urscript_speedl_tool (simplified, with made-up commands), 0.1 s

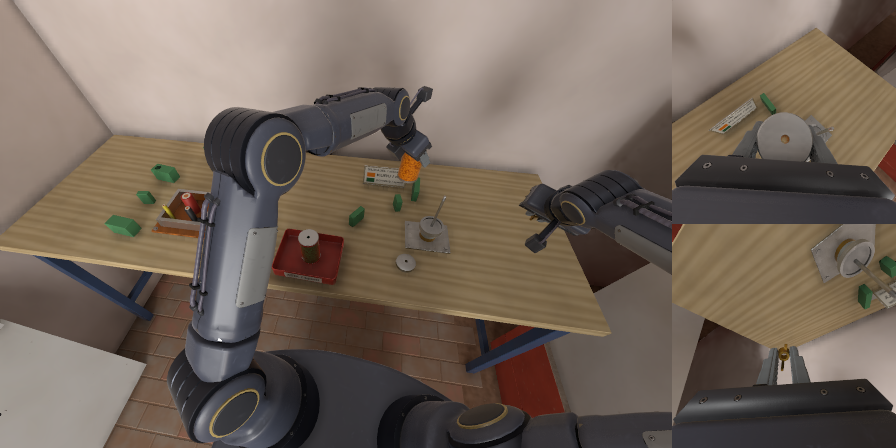R 459 469 392, 31 79 53, -78 -11 62, 16. L 211 447 577, 50 79 35, 57 0 -82, 58. Base. Camera 722, 0 79 61, 100 0 0

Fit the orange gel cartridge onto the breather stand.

right: speedl(in_tool([0.000, 0.000, 0.000, 0.00, 0.00, 0.00]), a=5)
right: rq_move(255)
left: speedl(in_tool([0.100, 0.212, 0.033, -0.18, 0.09, 0.26]), a=5)
left: rq_move(135)
set_base([0.000, 0.000, 0.00])
